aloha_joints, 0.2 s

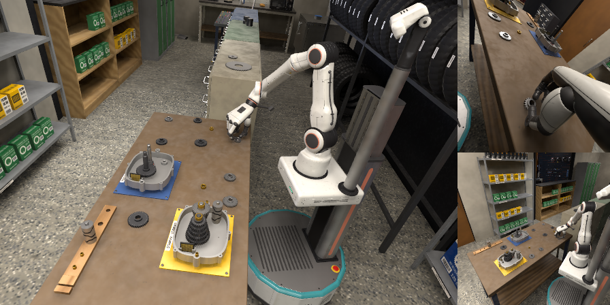R joints 61 11 126 32 66 -142, 377 -275 12, 3 3 -100, 87 48 4, 7, tips 24 45 155, 26 84 157, 9 62 97, -14 59 87, -31 57 79. Torso joints 461. Base. Camera 703 1017 839, -18 -80 -57, -98 15 10
[1.066, 0.198, 2.191, 0.562, 1.148, -2.475, 0.05, 0.024, 0.045, 0.155, 0.026, 0.084, 0.157, 0.009, 0.062, 0.097, -0.014, 0.059, 0.087, -0.031, 0.057, 0.079, 0.461, 0.000, 0.000, 0.000]

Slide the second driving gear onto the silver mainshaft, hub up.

[1.041, 0.171, 2.184, 0.552, 1.158, -2.434, 0.00, 0.025, 0.054, 0.152, 0.027, 0.076, 0.153, 0.009, 0.062, 0.095, -0.014, 0.059, 0.085, -0.030, 0.058, 0.077, 0.461, 0.000, 0.000, 0.000]
